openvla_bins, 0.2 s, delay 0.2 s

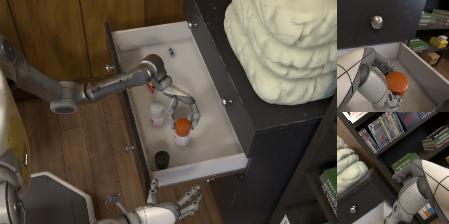R 20 200 1167, 34 -52 79, 94 19 -28, 104, tips 9 -10 133, 25 112 135, 7 113 135, -11 113 131. L 52 47 1513, 1 98 18, -100 2 -6, 45, tips 13 -19 134, 25 -80 136, 7 -81 135, -11 -74 131. Camera 1335, 3 -62 -79

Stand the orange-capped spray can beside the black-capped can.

128 128 128 128 128 128 255 128 128 128 128 128 128 128 128 128 128 128 128 121 143 121 128 134 136 73 128 128 128 128 128 128 128 128 128 128 128 128
